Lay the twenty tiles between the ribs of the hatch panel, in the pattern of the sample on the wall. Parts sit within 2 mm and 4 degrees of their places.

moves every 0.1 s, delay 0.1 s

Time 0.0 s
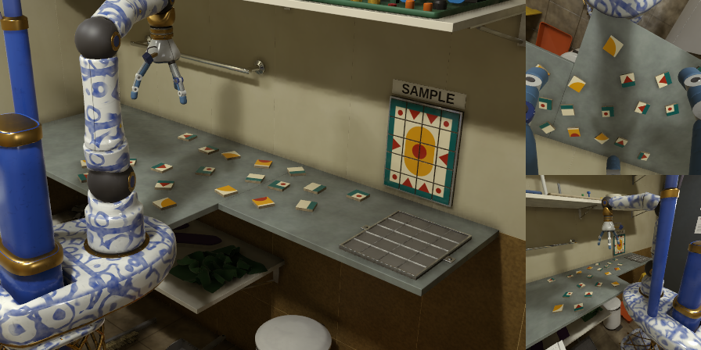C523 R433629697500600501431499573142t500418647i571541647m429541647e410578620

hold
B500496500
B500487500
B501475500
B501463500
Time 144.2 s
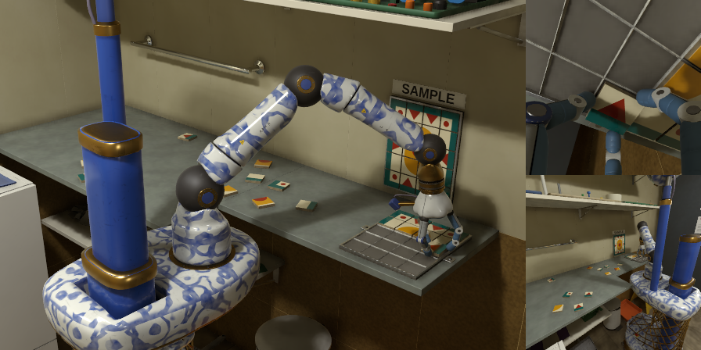C523 R606702619515599498568491573051t500470646i532518647m470517646e523606633

R498500499501500502500
R500501499502500504500m511498497
R501502499503500505500
R500501499503500505500i491497498m509498498
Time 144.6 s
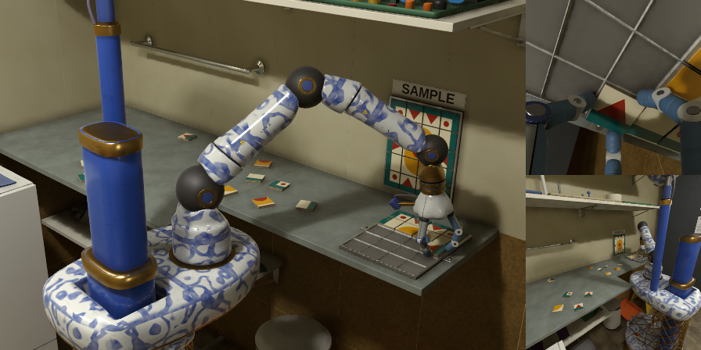C523 R605702619511599500568493573051t500470646i531519646m470517646e525608632

R500501500t500501500i497499499m503499499
R500500500501500501500t500499500i501500500m499500500
Rt500498500i501501500m499501500
Rt500497500i502501500m499501500
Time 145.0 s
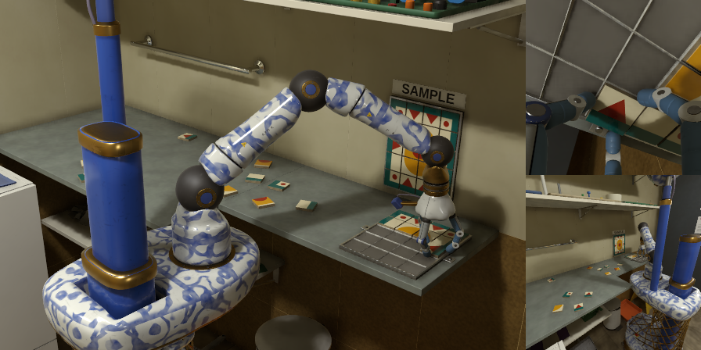C523 R605702619508600502568493573054t500469646i533519647m469518646e527609631

Rt500497500i502501500m498501500
Rt500493500i504503500m496503500
Rt500493500i503502500m495503500
Ri501500500
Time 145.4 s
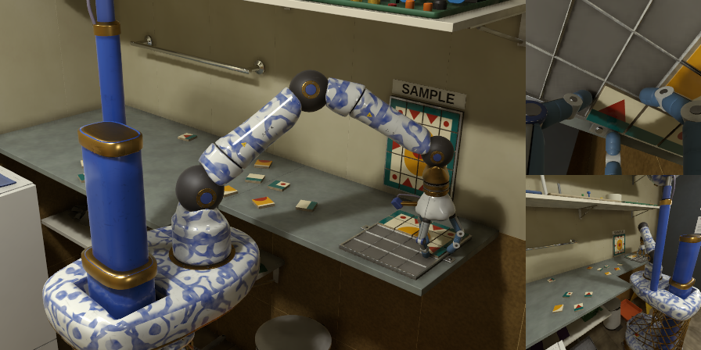C523 R605702619508600502568493573063t500463646i536521647m465520646e527609631

Rm499501500
Rt500499500i499499500m501500500
Rm501499500
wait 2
R500496500t500498500i501501500m499500500
R499491501
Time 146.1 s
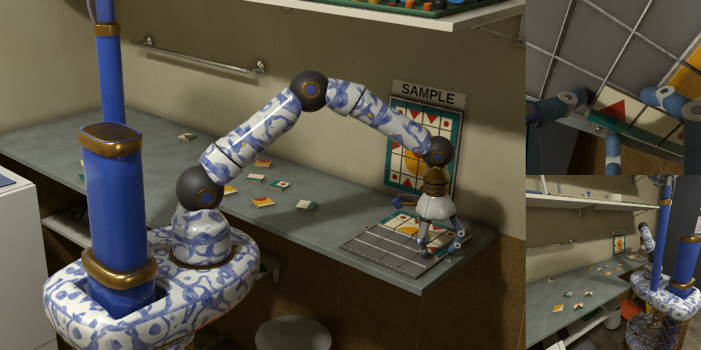C523 R606702619508600502568493573065t500460646i535520647m464520646e526609631

R494486504
R487484509500501501500
R476484516500503501500
R466487523500504501500
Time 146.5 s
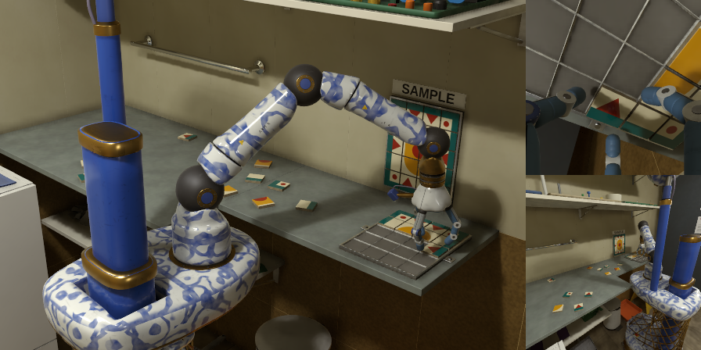C523 R600696623508600502570493571067t500459646i536521647m464520646e521603632

R455491531500505501500
R447496536500505502500
R443498539500506502500
R442499539500506502500
